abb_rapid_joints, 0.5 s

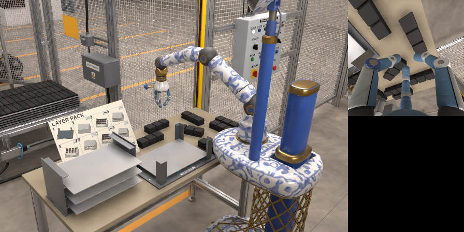R joints -10 49 -3 64 2 67 66, 644 86 963, 0 -1 -100, 52 -85 1, 28, tips 0 -21 147, 23 14 146, -16 9 147. Torso joints 553. Base. Camera -773 1329 1773, 66 -62 -43, -68 -73 1
MoveAbsJ [-10.2,48.8,-3.0,64.4,2.0,66.6,65.9], vmax, fine, tool0;
g_MoveTo 28.3;
Set_thumb [0.0,-20.8,146.7];
Set_index [23.1,13.6,146.2];
Set_middle [-16.4,9.2,146.6];
Set_torso [553.3];
Set_base [0.0,0.0,0.0];

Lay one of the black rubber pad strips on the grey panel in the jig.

MoveAbsJ [-9.6,57.6,-3.1,59.4,2.5,62.9,65.8], vmax, fine, tool0;
g_MoveTo 71.3;
Set_thumb [0.0,-45.5,146.7];
Set_index [39.8,22.9,146.2];
Set_middle [-39.3,22.6,146.6];
Set_base [0.1,-0.1,0.0];
